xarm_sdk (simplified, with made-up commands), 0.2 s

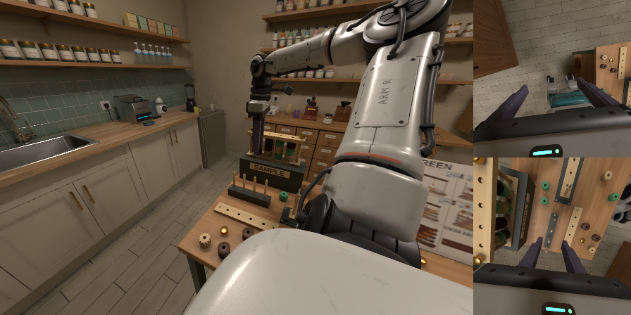R 288 -601 281, 0 0 -100, -11 99 0, 50. L 363 85 492, 0 0 -100, 0 -100 0, 128. Base. Head -63 29. Camera 111 -81 526, 40 -78 -48, -89 -45 0
right.set_servo_cartesian([287.9, -600.6, 281.4, -179.9, -0.2, -173.5])
right.set_gripper_position(334)
left.set_servo_cartesian([363.1, 85.1, 491.9, 180.0, 0.0, 0.0])
left.set_gripper_position(850)
base.move(0.0, 0.0, 0.0)
head.move(-62.9, 28.6)

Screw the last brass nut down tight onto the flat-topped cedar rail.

right.set_servo_cartesian([295.0, -562.9, 244.8, -179.8, -0.2, -158.7])
left.set_servo_cartesian([363.0, 84.6, 491.9, 180.0, 0.0, 0.0])
